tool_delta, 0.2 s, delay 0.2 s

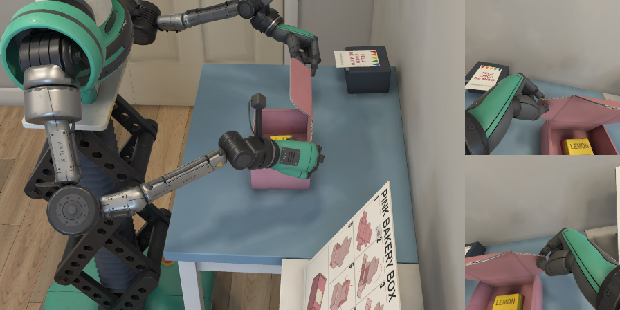R 117 1064 1176, 28 62 74, 94 0 -35, 0, tips 15 40 124, 16 53 125, 7 43 72, -10 40 65, -21 39 58. L 137 1067 1463, 16 61 -78, -98 -1 -21, 0, tips 15 -41 124, 17 -53 125, 7 -43 71, -10 -40 63, -21 -40 56. Base. Camera 2080, -3 67 74, 100 5 0

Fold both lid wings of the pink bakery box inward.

R502476505463500527500t502519492i503481492m500500496r500500496l501500496 L500526504539499469500t502481492i503519491m500500496r500500496l500500498 B500500500
